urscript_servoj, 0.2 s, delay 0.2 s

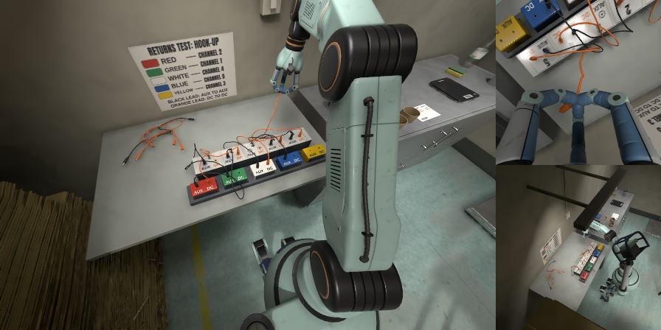R joints 16 34 56 10 88 -48, 562 -119 1104, -6 16 -99, 85 52 3, 0, tips 0 -9 133, 3 3 134, -7 4 133. Torso joints 268. Base. Camera 36 191 1503, 51 -17 -85, -31 -95 0
servoj([0.2751, 0.6014, 0.9764, 0.1747, 1.5286, -0.8430])
rq_move(255)
set_thumb([0.000, -0.009, 0.133])
set_index([0.003, 0.003, 0.134])
set_middle([-0.007, 0.004, 0.133])
set_torso([0.268])
set_base([0.000, 0.000, 0.0000])

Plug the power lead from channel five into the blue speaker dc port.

servoj([0.2738, 0.5956, 0.9853, 0.1740, 1.5244, -0.8422])
set_thumb([0.000, 0.001, 0.125])
set_index([-0.012, -0.007, 0.120])
set_middle([0.007, -0.004, 0.122])
set_base([-0.009, 0.008, 0.0000])
